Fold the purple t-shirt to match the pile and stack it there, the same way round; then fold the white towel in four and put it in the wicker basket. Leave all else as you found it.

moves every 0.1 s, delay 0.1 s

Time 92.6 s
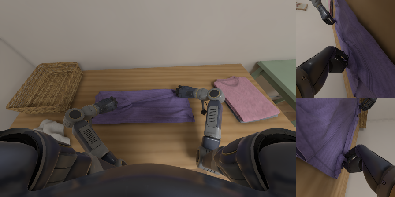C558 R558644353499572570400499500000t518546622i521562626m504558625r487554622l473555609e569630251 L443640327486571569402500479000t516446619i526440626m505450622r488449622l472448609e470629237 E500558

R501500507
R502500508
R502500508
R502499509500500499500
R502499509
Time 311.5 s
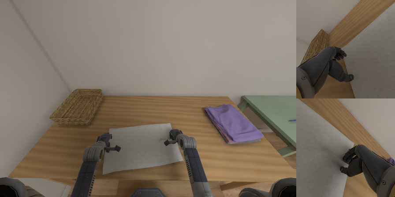C542 R547681337500600503490497599024t515526625i521566626m504565625r488560622l472562609e553637232 L435673325493600507512508401070t515495624i521411625m504411625r487411621l473412610e443633218 E500542

Rm500499500l500499500 L501501499498500497500t500496500i500503500m500502500
Rt500502500m500499500l500498500 L500500499t500503500i500501500l499496499
Rt500502500i500499500m500498500r500499500
Rr500499500 Ll499496499
Rt499502499i500498499r500499500l500499500 Li500499500l500499500
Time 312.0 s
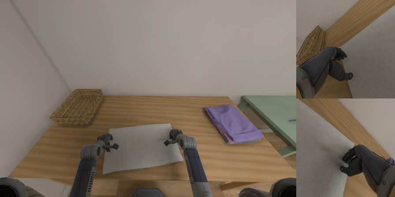C542 R546681337500600503490497599021t516528625i521564626m504563625r488558622l472560609e553637232 L435674324500600503513503401063t515491624i521414625m504414625r487412621l472412610e444634220 E500542

Ri500500499r500501500l500501500
R500500499501499500500m500501500r500504500l500504500
Rt500492500i500509500m500510500r500512500l500512500
Rt500490500i500511500m500512500r500510500l500512501
Rt500489500r500510500l500511500
Rt500492500r500507500l500507500
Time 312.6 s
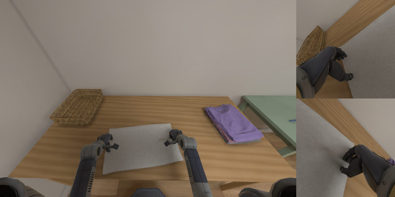C542 R546681337500600504489496599032t515524624i521570625m504571625r488568622l472570610e553637232 L435674324500600503513503401064t515493624i521414626m504414625r488412621l472411609e444634220 E500542

hold
Rt500495500i500501500m500501500r500503500l500503500
Rt500492500i500505500m500505500r500506500l500505500
hold
Rt500494500
